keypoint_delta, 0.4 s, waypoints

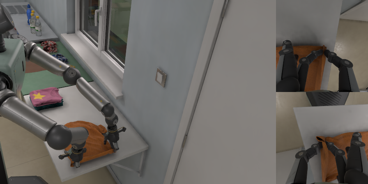R -218 1255 1073, -14 97 22, -51 -26 82, 0, tips 0 -4 143, 23 87 141, 0 8 150, -23 78 145. L 1 1249 1209, 12 99 -3, 52 -9 -85, 0, tips 0 14 143, 23 -87 141, 0 -3 146, -23 -78 145. Base. Camera 2049, 7 55 83, 99 -12 0

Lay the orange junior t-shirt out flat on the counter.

R500500500502501497497499504t500521488i500502499m500456467 L489457507504499492504500491t500477488i500498499m500535473r500500500 B500500500
